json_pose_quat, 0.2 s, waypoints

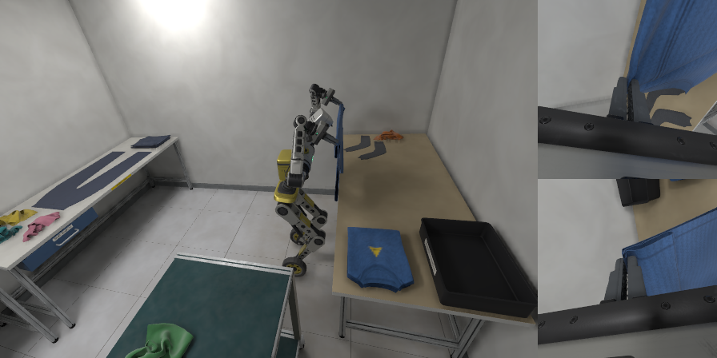R 275 -319 1340, 85 -1 -53, -53 0 -85, 4. L 280 310 1341, 85 -1 -52, -52 1 -85, 4. Base. Camera 316 -1528 1913, -28 80 -54, 96 25 -13
{"right": {"position": [0.275, -0.319, 1.340], "rotation": [0.341, -0.617, 0.621, -0.343], "gripper": 0.004}, "left": {"position": [0.280, 0.310, 1.341], "rotation": [0.343, -0.614, 0.621, -0.347], "gripper": 0.004}, "base": [0.000, 0.000, 0.000]}

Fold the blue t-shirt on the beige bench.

{"right": {"position": [0.277, -0.319, 1.339], "rotation": [0.340, -0.617, 0.621, -0.344], "gripper": 0.003}, "left": {"position": [0.281, 0.310, 1.340], "rotation": [0.341, -0.615, 0.622, -0.344], "gripper": 0.006}}
